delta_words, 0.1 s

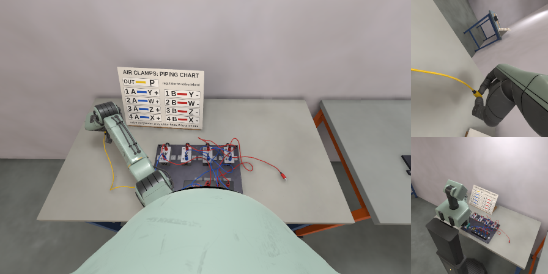R -482 727 535, 2 91 41, -100 0 5, 0, tips 23 42 128, 25 69 131, 8 54 76, -13 52 67. Base. Head 0 56. Camera 811, 0 83 56, 100 0 0

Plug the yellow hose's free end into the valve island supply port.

R left 7 up 14 near 31 tipnear 1 cw 5 open 1t501508497i502490494m500500500r500500500 B500500500
